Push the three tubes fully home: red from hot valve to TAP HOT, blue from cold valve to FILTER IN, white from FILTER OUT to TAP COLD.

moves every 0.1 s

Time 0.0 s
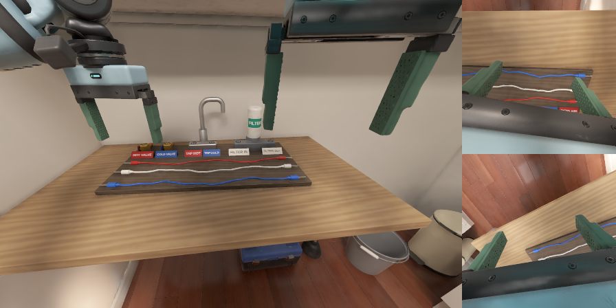C528 R526515291500600499401500513110e587497261 L448531321500600499401500512110e394506276 E507528

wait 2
R500501500 L500501500
Re502496499 Le498497500
Re504493499 Le497494499
Re504493500 Le497493499
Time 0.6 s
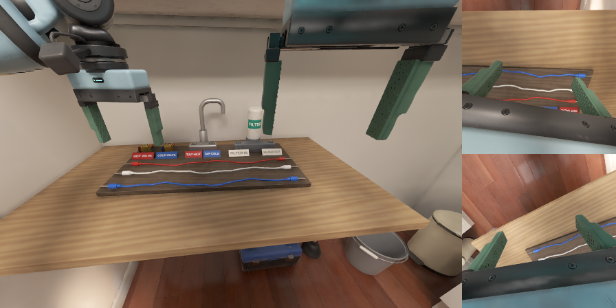C528 R526517292500600499401500513110e588497262 L448534322500600500401501512110e393507276 E507528

Re504493500 Le497493499
Re505492500 L500501501e497491499
Re505491500 Le496490499
Re505490501 Le496490499
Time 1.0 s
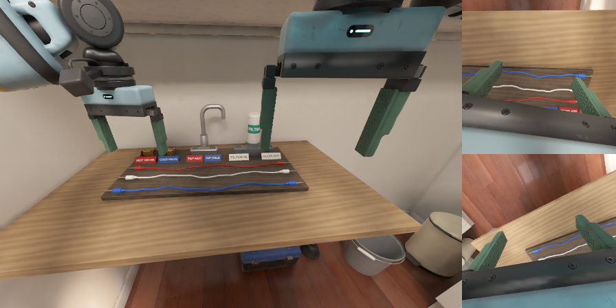C528 R527524293500600499401500513110e590500263 L448540324500600500401500512110e392509277 E507528

Re506490501 L500501500e496489499
R500501500e506489500 Le496488499
Re505489500 Le496488499
Re505489500 Le497488499
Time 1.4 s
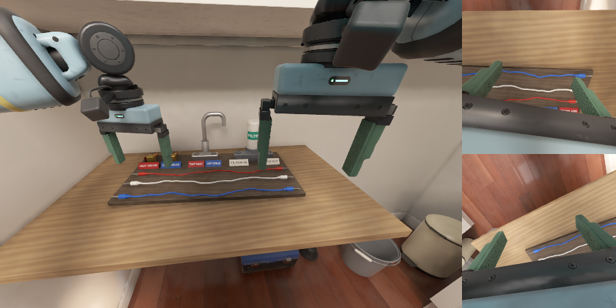C528 R527533296500600499401500513110e593504266 L448549326500600500401500512110e391513279 E507528

Re504489500 Le497488499
Re504488500 Le497488499
Re504488500 Le497486499
Re504486499 L500500500e498485498
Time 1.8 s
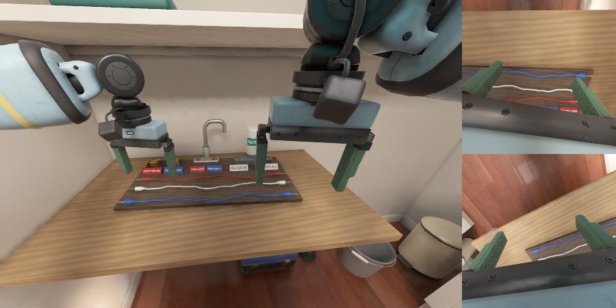C528 R527542298500600499401500513110e595509268 L449559329500600500401500512110e390517281 E507528

R500500500e503487498 Le498486498
Re502489499 Le499488499
Re502491499 L500499500e499490499
R500499500e501492499 Le499492499
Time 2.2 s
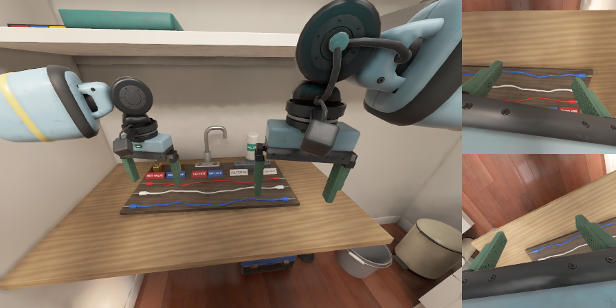C528 R528550301500600500401500513110e596512271 L449567332500600500401500512110e390520284 E507528

R500499500e501496500
Re501496499 L500499500
hold
hold
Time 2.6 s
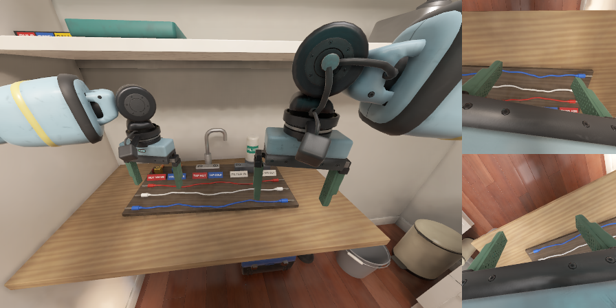C528 R528553302500600499401500513110e597513272 L449570333500600499401500512110e390521285 E507528

hold
hold
hold
R499500499500500501500
R496500498499501502500
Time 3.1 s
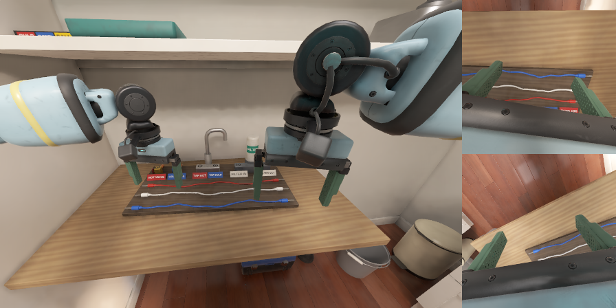C528 R527553302499600499401499513110e597513272 L449570333500600500401500512110e390521285 E507528

R493501497498501503500e499499500
R490501496497502505500e499499500
R487502494496503507500e500500500
R484502492494504509500e500500500
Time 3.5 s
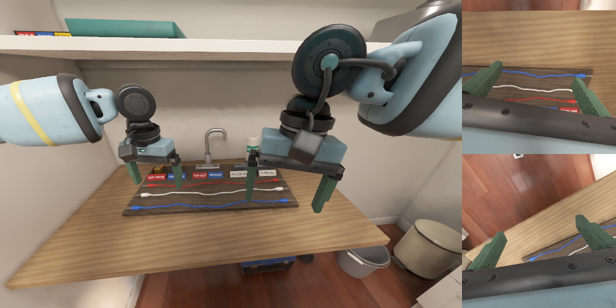C528 R523554300491599494402492517110e597513272 L449570333500600500401500512110e390521285 E507528

R481501490493505510500e500500500
R478500490493506511500e500500500
R475499489492507512500e500500500
R473497488490509514500e500498499
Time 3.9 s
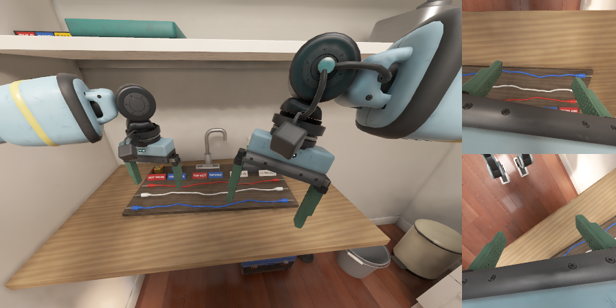C528 R512554295473595484407478529110e596513272 L449570333500600500401500512110e390521285 E507528

R471494488488510515500e501499499
R470491490487512516500e501499499
R468489492485514517500e501500499
R468485493484516517500e501500499
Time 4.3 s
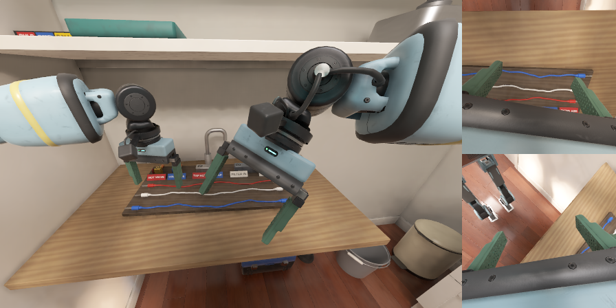C528 R499550291447581474422465552110e597512271 L449569333500600499401500512110e390521285 E507528

R468482497482518517500e500500500
R468478501481519517500e501500500
R469477507479521517500e501499499
R472476513477524517500e501500499
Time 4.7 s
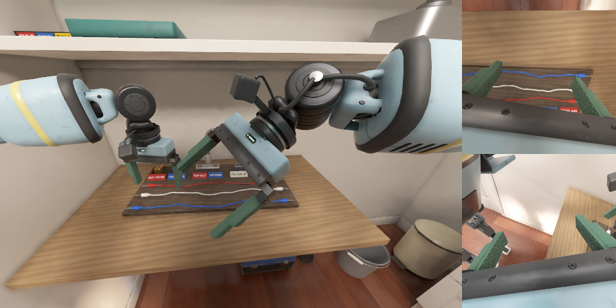C528 R485540293421556474451470582110e596512271 L449570333500600500401500512110e390521285 E507528

R476475521476526517500e502501499
R480476528475527516500e502501500
R485478535474528515500e501500500
R491483542472530515500e502500499
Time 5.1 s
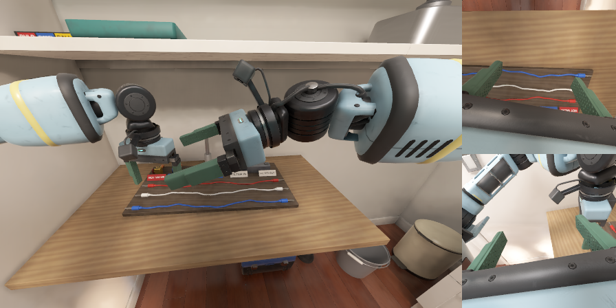C528 R477531306404529494494500600110e597512271 L449570333500600500401500512110e390521285 E507528

R498489548471532514500e501500499
R506495552471533513500e501499499
R513502555470534512500
R521511556470535511500
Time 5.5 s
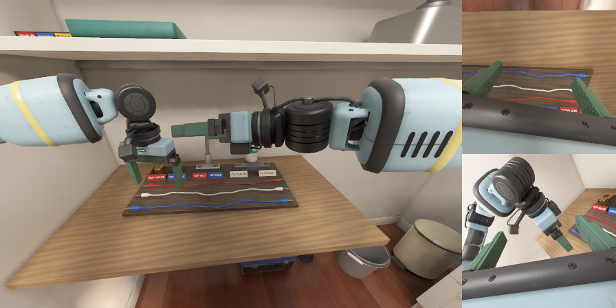C528 R481530329407517533537545581110e597512271 L449570333500600500401500512110e390521285 E507528

R529521554470536509500
R537529550469537508500e501498498
R544535543470537507500e500499499
R550542536471537505500e501501500
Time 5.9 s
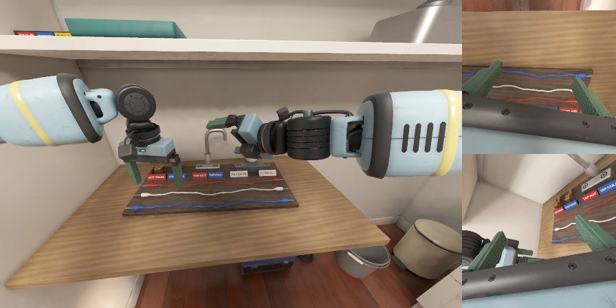C528 R498543350433531567559577524110e597511270 L449569333500600500401500512110e390521285 E507528

R555546530473537503500e501501500
R559550524476536500500e501506503
R562551518479535498500
R565549512481534496500
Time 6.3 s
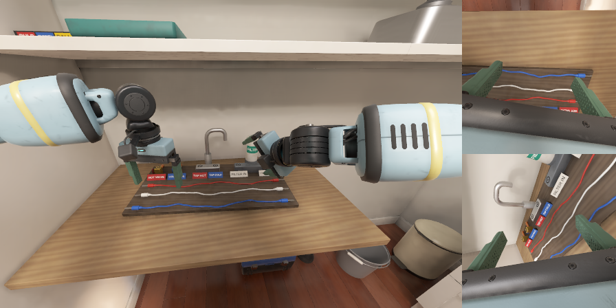C528 R524565359473557578556575465110e598514271 L449569333500600500401500512110e390521285 E507528

R566548505482533494500e503511504
R566546497483531493500e503513505
R564543490483530493500e504513504
R560538483483528492500e503512504
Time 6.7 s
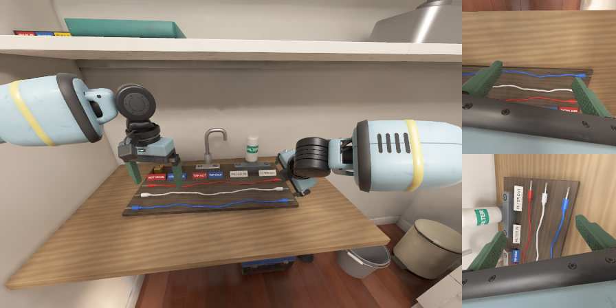C528 R552585356513577563536556425110e600519273 L449569333500600500401500512110e390521285 E507528

R555534478484526491500e503513504
R550529474484525491500
R545526471485523491500
R540520470486521491500
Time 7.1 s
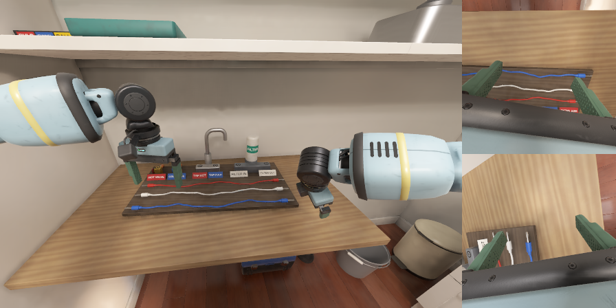C528 R573597344541585534511533406110e601523274 L449569333500600500401500512110e390521285 E507528

R536517469486519491500e502511503
R531513469487517492500e503510502
R526509471488515492500e502509502
R522507473489513493500e502509502
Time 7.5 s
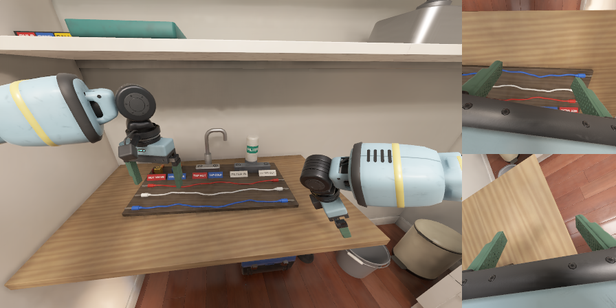C528 R585603331556583506489514402110e602528275 L449570333500600500401500512110e390521285 E507528

R518505476490512494500
R516503479491510494500
R513502481492509494500
R510501484493507495500
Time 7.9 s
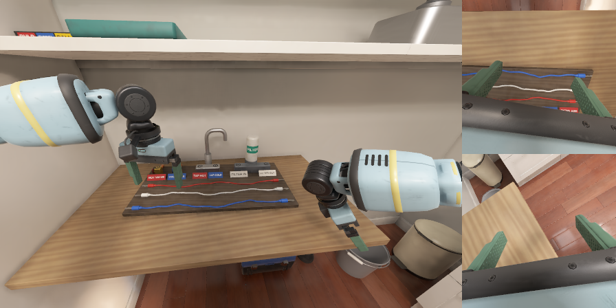C528 R592604322562577486475503403110e603530275 L449570333500600500401500512110e390521285 E507528

R507500488494505497500
R505500491496504498500
R503500494498503498500
hold
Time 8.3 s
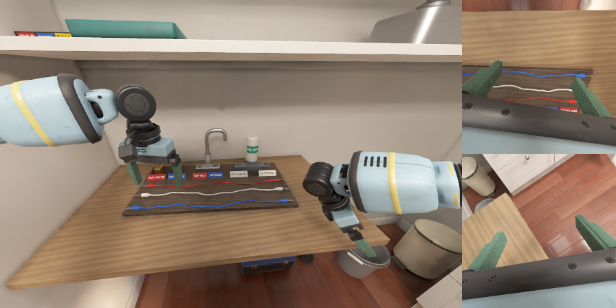C528 R594604319564574479470499404110e603531276 L449570333500600500401500512110e390521285 E507528

hold
hold
B503498504
B511494515
B523488530
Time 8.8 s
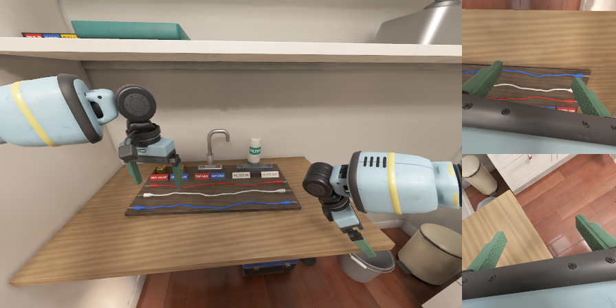C528 R594604319564574480471499404110e603532274 L449570333500600500401500512110e390521286 E507528

B535482545
B545478557
B552475565
B555474569
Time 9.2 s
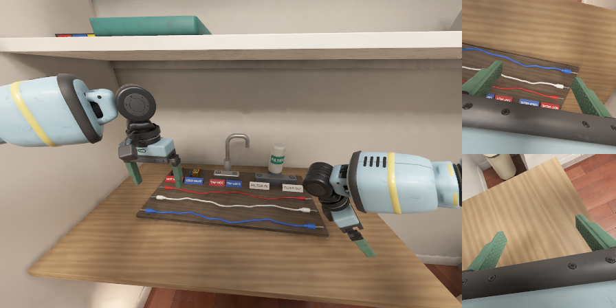C528 R594604319564574479471499404110e603531270 L449570333500600500401500512110e390521285 E507528

B555474570
B553475567
B547478560
B538482549
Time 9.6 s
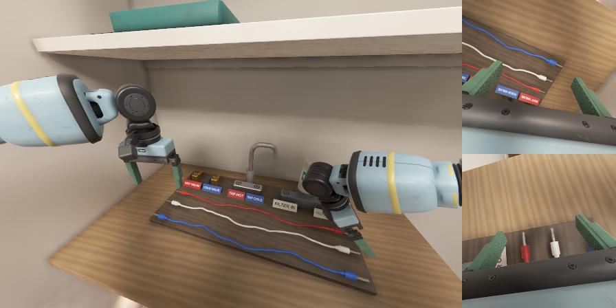C529 R594604319564574479470498404110e602531271 L449570333500600499401500512110e389521284 E507528

B527487535
B514492519
hold
hold
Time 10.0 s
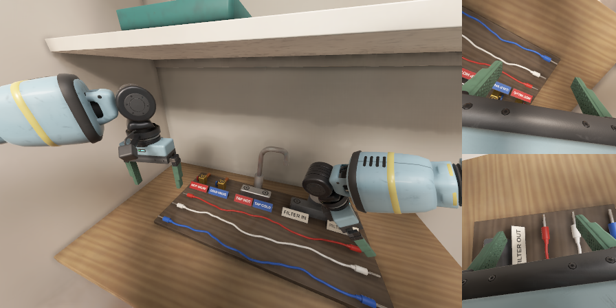C528 R594604319564574479470498404110e603531276 L449570333500600499401500512110e389521285 E507528

hold
hold
hold
hold
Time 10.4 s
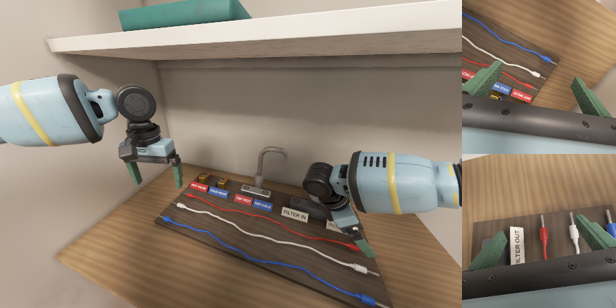C528 R594604319564574479471499404110e603531275 L449570333500600500401500512110e390521285 E507528

hold
hold
hold
E499501
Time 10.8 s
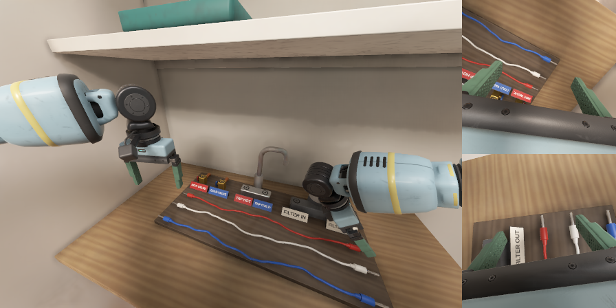C528 R594604319564574479471499404110e603531276 L449570333500600500401500512110e390521285 E507528

E489514
E472535
E459552
E461550
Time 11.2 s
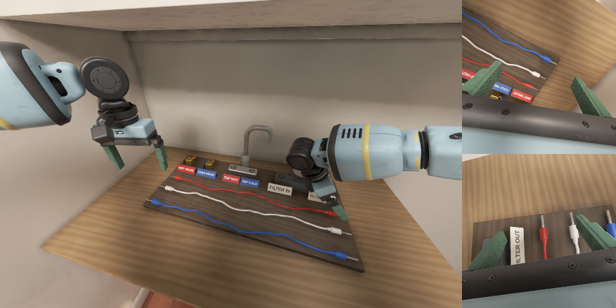C537 R583601330566574487482499402110e596528288 L437566327500600500400500501110e384517273 E501537

hold
hold
hold
hold
hold
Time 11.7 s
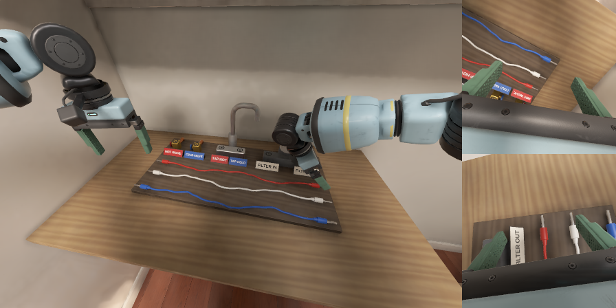C541 R576599336567574491488499401110e593526295 L431564324500600500400500495110e381516266 E497541

hold
hold
R500501500500500500495 L500505507498505502495
R499501500500500500488 L500510514497510504488
R499502501 L501514519495513505500
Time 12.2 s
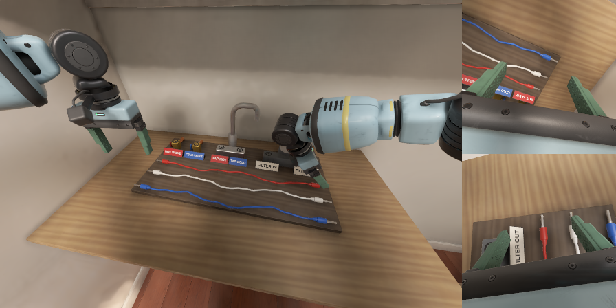C541 R576599336567574491488499401098e592526295 L431567328496600497400496505098e384516269 E497541

R499502501500500499494 L501515521495515506494
R499502500 L500516521495516507500
R499501500500500499493 L500515521495517507493
R499501500 L500515520495516507500
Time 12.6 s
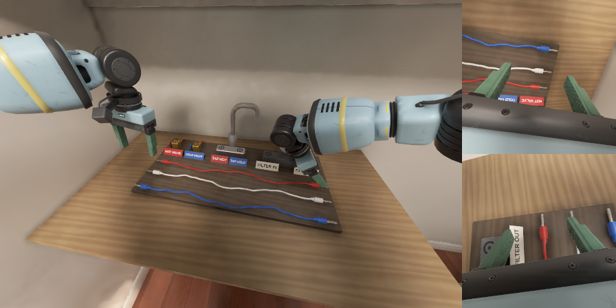C541 R575600336568573491488499401085e591527295 L431574337485598490405488529085e394519279 E497541

R499502500500500500493 L500515519495516506493
R499502500 L500514519495516506500e525506516
R499501500500500500493 L500513518495516507493e526504514
R499501500 L500513517495516507500
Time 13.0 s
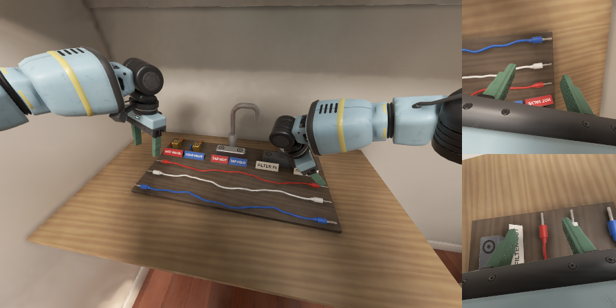C541 R575601336568573491488499401071e591527296 L431580345473595487416483552071e405522286 E497541

R499502500500499499493 L499514516495516507493
R499502501 L499513516495516507500
R500502500500500499494 L499513515495517506494
R500502500 L500512514495517506500
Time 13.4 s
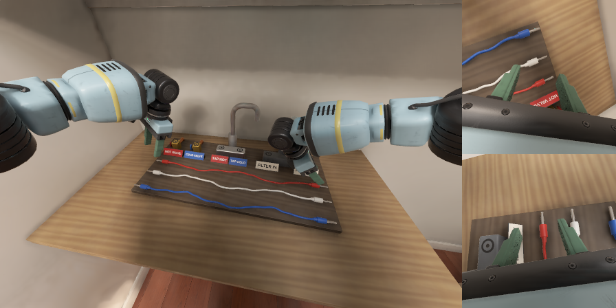C541 R575601336569572491488499401058e590528296 L431586352461591488434481572058e415527291 E497541

R499502500500500500493 L499512514495516507493
L499512513495516507500
R500501500500500500493 L499512512495516507493
R500501500500500499500 L499511511495516506500
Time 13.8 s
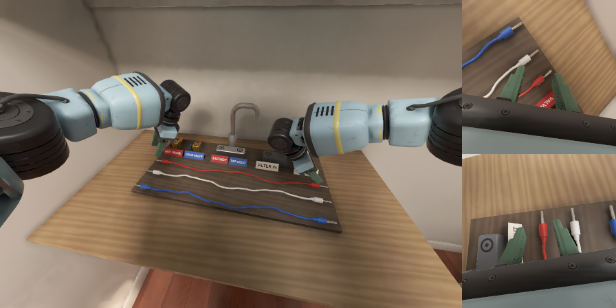C541 R574602336569572491488499401044e590528296 L430591357450586491455482588044e423531294 E497541

R499502500500500499496 L499511511495516506496
R499502500 L499511510495516507500
L500511509495517507500e511504502
R500501500 L500510509495517506500
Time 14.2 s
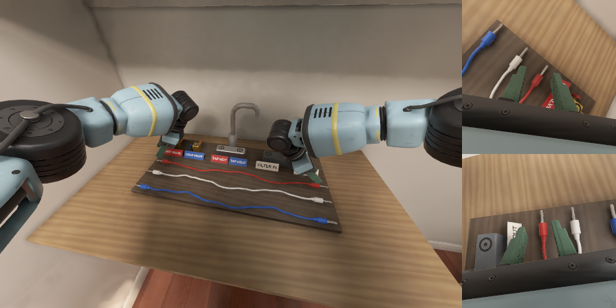C541 R574603336569572491488499401040e589529297 L430596361440580499480487597040e428535295 E497541

R500501500501500499500 L499509508495516506500
L499510506494516507500
R499502500 L500510506494516507500
R500502500 L500509505495515506500
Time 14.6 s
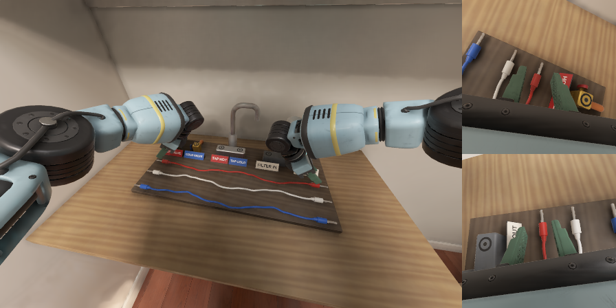C541 R574603336570571492488500401040e589529297 L430600364433574507505495600040e431537295 E497541

L500509504496514505500
R500501500 L499509503497511504500
R500502500 L499509502498508503500
L500506501
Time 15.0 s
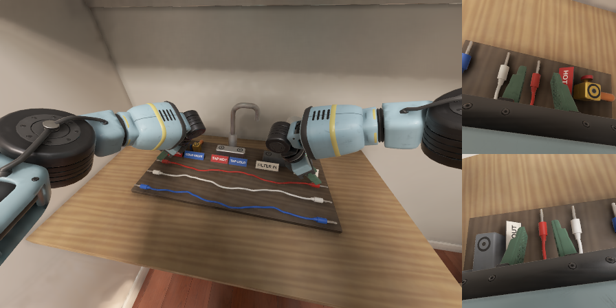C541 R574604336570571492488500401040e589529297 L430604365431571514520500598040e430538295 E497541

hold
L500500500500500500500
L500500500
R500501500500500499497 L500502500500500500497
R504509498500503499500 L500509500
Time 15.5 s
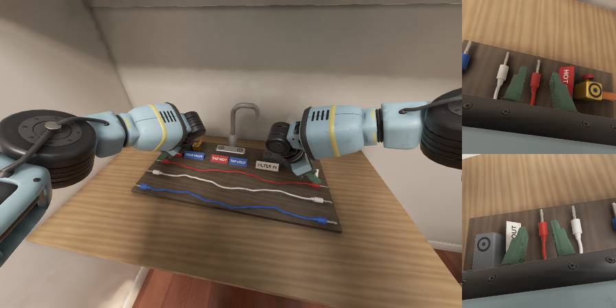C541 R574604336570571492488500401037e589530297 L430604365431571514520500598037e430539295 E497541

R507518497500507500500 L500517500
R507522498499507500500 L500521500
R503520499500504500500 L500519500
R501515499500502500500 L500514500
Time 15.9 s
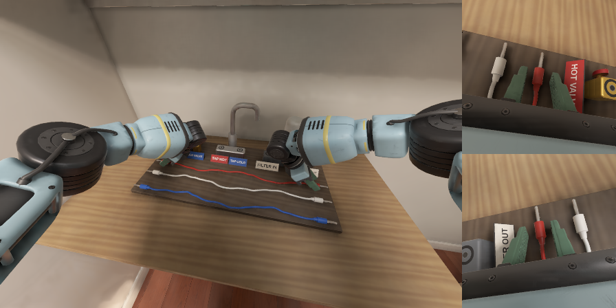C541 R576613335569571486480500402037e588535298 L429613365431571514520500598037e431544296 E497541

R500509499 L500509500
R500505500e497500501 L500505500
hold
hold
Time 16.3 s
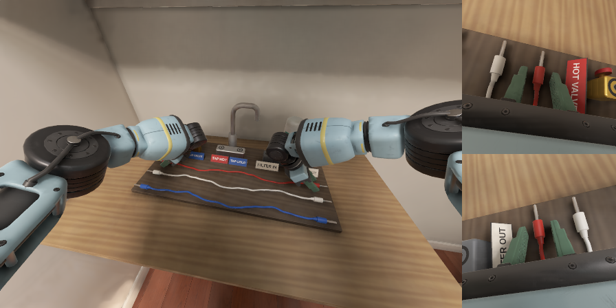C541 R577614335570570485479500402037e587536299 L429613366430570514520499598037e432546296 E497541

R500504500500500501463 L500504500499500500463
hold
hold
R501504501500499500500 L500504502
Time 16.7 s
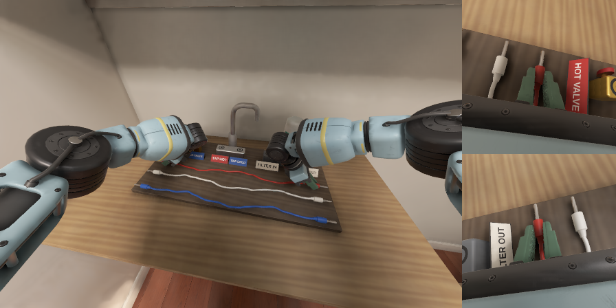C541 R576614335569571485479500402014e587536299 L430614365430570514520500598014e432546296 E497541

hold
hold
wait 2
R501499500504503503500 L500499501503497495500
R500493499508507506500 L500493500505494491500
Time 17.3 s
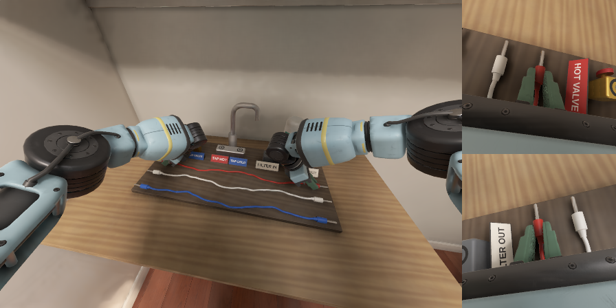C541 R576614335568572486478502402014e589535298 L429613365431571514518498598014e431545296 E497541

R499487498510509507500 L500487498507492489500
R497484496512510508500 L500484496508490488500
R496484495512510508500 L499484497508489487500
R496485496512510508500 L500485498508489487500
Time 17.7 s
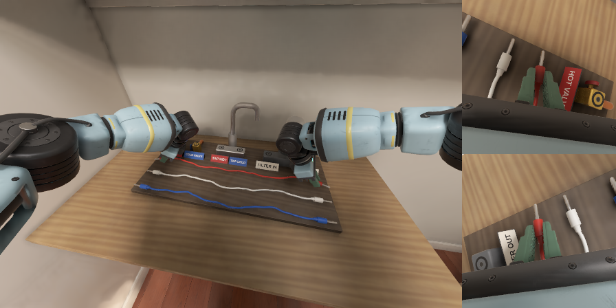C541 R575607333558581490463515408014e597530294 L430607364443581514503485599014e422539294 E497541

R495487497512511508500 L500486499508489487500
R494487497513511508500 L501487499508489487500
R493488497513510508500e516489488 L501488499508490488500
R493488497512510509500 L501489500508490488500
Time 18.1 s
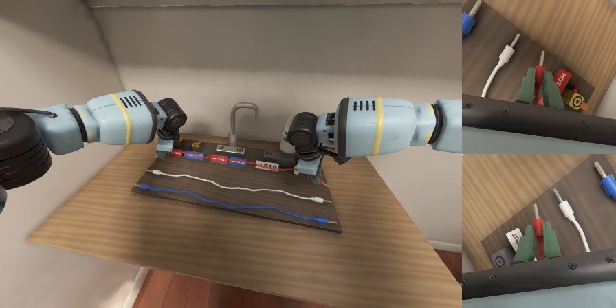C541 R573602332546589498447526419014e605527289 L430602364457589516483474595013e413535292 E497541

R492489498512511509500 L501489501508490487500
R491491498512511508500 L501491500507489487500
R489490499512510508500 L502490502508489487500
R488491499512510509500 L502491502508490487500
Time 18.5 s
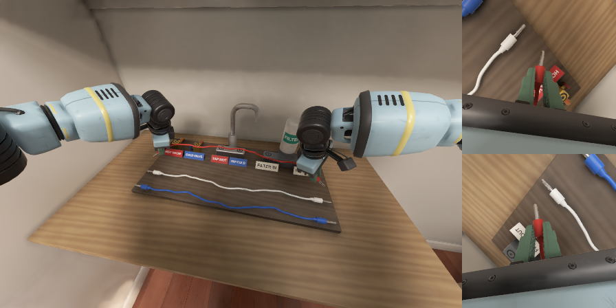C541 R569598331535593508431532434014e610525285 L430598364471593522462468587013e405534289 E497541

R487491500513510509500 L502491503508490487500
R486492501513511508500 L502491503508489487500
R485492502512511508500e502494496 L502492504508489488500
R484493502512510508500e501494497 L502493504508490488500
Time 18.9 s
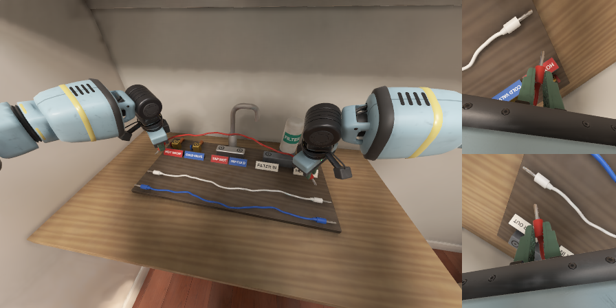C541 R563594332526594521418533453014e613523282 L431594366485594530443467575013e398534285 E497541

R482493503513510508500e501499499 L502493505508490487500
R480492505513510509500e498499501 L503492506509490487500
R479495506512510509500 L503495507508490487500
R477495508512510508500 L502495507508490487500
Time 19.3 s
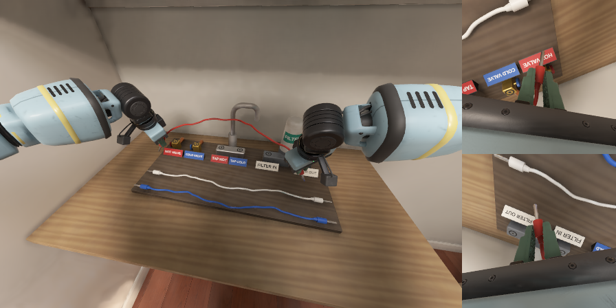C541 R554591333518592535408529472014e612522283 L432591368497592540427471561013e392535282 E497541

R475495510513511508500 L503494509508489487500
R472495512513511509500 L503496509508489488500
R468496515513510509500 L503497511508490488500e493503495
R465497518513510508500 L503496512509490487500
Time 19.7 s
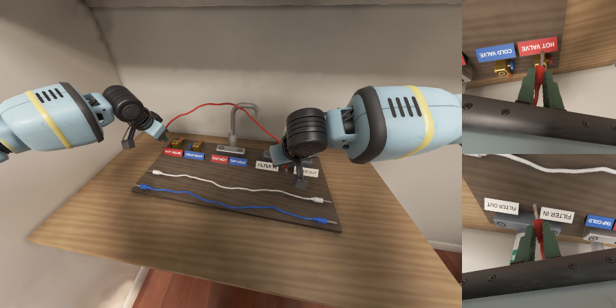C541 R542588339514586550402520493014e605523288 L433589372506586551413479545013e388537279 E497541

R461498522512510508500e465502519 L502497513508490487500
R457498526512510508500e460502519 L502499514508490488500
R456499528511508507500 L502500515507491490500
R456502529509507506500 L502502514505493492500
